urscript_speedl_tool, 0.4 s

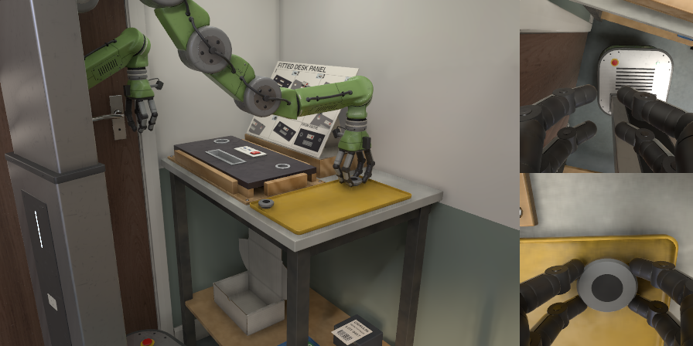R 268 426 1212, 0 100 0, 83 0 55, 37, tips 19 -26 146, 18 27 146, -18 27 146, -18 -26 146. L -375 293 1357, 0 100 0, 74 0 -67, 16, tips 18 16 146, 18 -16 147, -18 -16 147, -18 16 147. Base. Camera 448, 0 32 95, 100 1 0

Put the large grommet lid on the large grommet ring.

speedl(in_tool([0.001, -0.059, -0.142, 0.00, -0.02, -0.11]), a=5) # right
rq_move(209) # right
set_thumb([0.000, 0.000, 0.000]) # right
set_index([0.000, -0.006, -0.003]) # right
set_middle([0.000, -0.006, 0.000]) # right
set_ring([0.000, 0.005, -0.003]) # right
speedl(in_tool([0.000, 0.000, 0.000, 0.00, 0.00, 0.00]), a=5) # left
rq_move(221) # left
set_thumb([0.000, 0.000, 0.000]) # left
set_index([0.000, 0.000, 0.000]) # left
set_middle([0.000, 0.000, 0.000]) # left
set_ring([0.000, 0.000, 0.000]) # left
set_base([0.000, 0.000, 0.000])
